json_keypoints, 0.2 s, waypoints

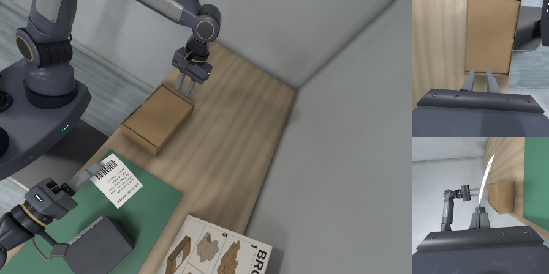R 465 -21 964, 17 98 -12, -2 -12 -99, 0. L 490 336 933, -1 -21 -98, -100 4 0, 25. Base. Camera 651 -56 1461, -2 47 -88, 84 48 24
{"right": {"points": [445.6, -138.0, 978.2, 465.6, -19.3, 973.7, 465.3, -21.8, 953.5]}, "left": {"points": [491.9, 360.7, 1050.4, 467.7, 336.6, 933.2, 513.1, 334.7, 933.0]}, "base": [0.0, 0.0, 0.000]}

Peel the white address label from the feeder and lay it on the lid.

{"right": {"points": [439.6, -87.9, 976.7, 455.5, 31.3, 971.7, 455.2, 28.8, 951.6]}, "left": {"points": [492.0, 360.7, 1050.4, 467.7, 336.6, 933.1, 513.1, 334.7, 932.9]}, "base": [0.1, 0.1, 0.000]}
